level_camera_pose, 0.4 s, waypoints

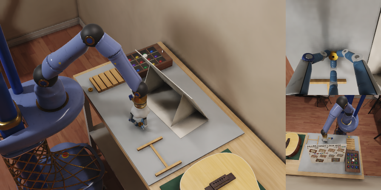R -13 1417 1112, 0 100 1, 100 0 2, 20, tips 0 -18 147, 16 9 146, -15 9 147. Base. Camera 1441, 0 73 68, 100 0 0
R497854528500600501600500502020t500500500i500500500m500500500 B500500500

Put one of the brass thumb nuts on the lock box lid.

R496847530500600500600500501005t500510495i489493494m513492493 B500499500
